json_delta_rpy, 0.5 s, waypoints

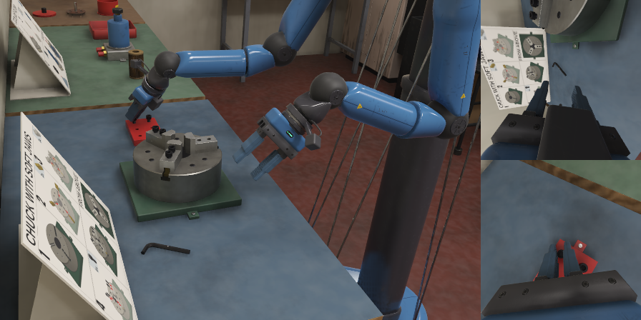R 651 -341 46, 41 -40 -82, -70 -72 0, 15. L 473 217 168, 72 0 -70, -69 14 -71, 48. Base. Camera 783 1073 685, -28 -83 -49, -96 29 6

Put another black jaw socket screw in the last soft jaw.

{"right": {"position": {"x": -13.2, "y": 25.4, "z": 45.0}, "rotation": {"roll": 0.4, "pitch": 0.6, "yaw": 3.9}, "grip": 0.00}, "base": {"forward": -0.1, "left": -0.1, "turn_left": 0.0}}
